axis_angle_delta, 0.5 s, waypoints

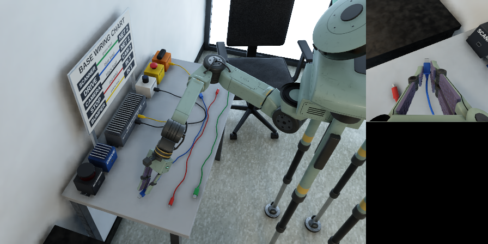R 676 392 65, 25 56 -79, 91 -41 0, 16. Base. Camera 350 918 1093, 22 -63 -74, -95 -32 0

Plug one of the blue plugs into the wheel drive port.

position: 4.8 -6.3 0.4; rotation: 0.00 0.00 -1.00 33.0; gripper: 0.0
base: 0.0 0.0 0.0
